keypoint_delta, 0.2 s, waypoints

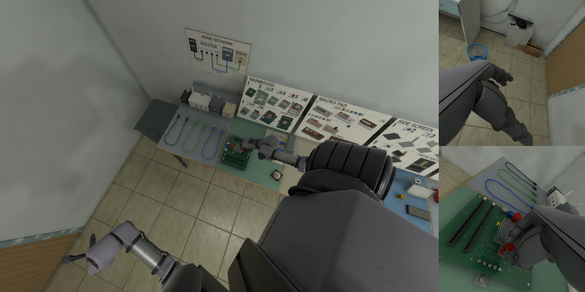R 175 921 329, 1 100 0, -89 1 46, 13, tips 15 33 124, 22 61 125, 5 61 125, -12 43 56, -28 40 51. L -513 708 -184, -70 65 30, 2 -41 91, 96, tips 15 12 123, 26 -105 124, 5 -106 125, -16 -106 122, -40 -102 103. Base. Camera 991, 0 93 36, 100 0 0

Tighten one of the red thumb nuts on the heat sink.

R500499500487500505513500499t504528488i499485494m500488494r500500500l500500500 L500501501 B500500500
